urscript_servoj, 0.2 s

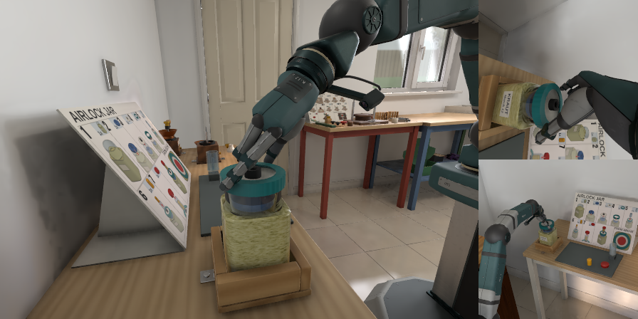R joints -14 34 70 28 -44, 764 162 165, 38 -34 -86, 67 74 1, 72, tips 16 -12 123, 15 106 124, 6 43 74. Torso joints 471. Camera 827 453 267, -15 -95 -28, -99 17 -4
servoj([-0.2428, 0.6011, 1.2280, 0.4900, -0.7663])
rq_move(65)
set_thumb([0.016, -0.012, 0.123])
set_index([0.015, 0.106, 0.124])
set_middle([0.006, 0.043, 0.074])
set_torso([0.471])

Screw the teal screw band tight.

servoj([-0.2552, 0.5359, 1.4187, 0.2223, -1.0110])
set_thumb([0.016, -0.012, 0.124])
set_index([0.015, 0.105, 0.124])
